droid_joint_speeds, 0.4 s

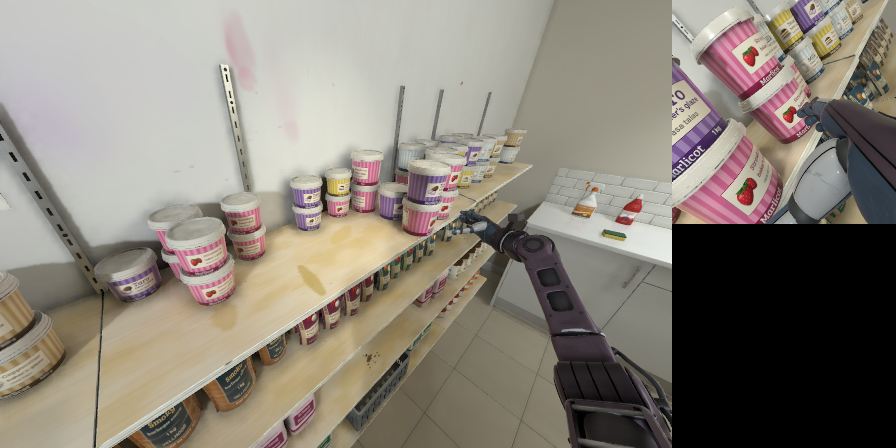R joints 45 52 -4 59 91 -41 38, 644 -469 1382, 70 70 -17, 71 -71 0, 81, tips 13 -30 91, 17 109 91, 4 109 92, -11 110 89, -25 104 71. Torso joints 936. Base. Head -11 28. Camera 142 -21 1685, 87 -17 -47, -19 -98 0

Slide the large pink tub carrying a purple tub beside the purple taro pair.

[0.11, -0.10, -0.08, -0.07, -0.09, 0.05, 0.01, 0.00, 0.000, 0.000, 0.000, 0.000, 0.000, 0.000, 0.000, 0.000, 0.000, 0.000, 0.000, 0.000, 0.000, 0.000, 0.000, 0.000, 0.000, 0.000, 0.000, 0.00, 0.00]
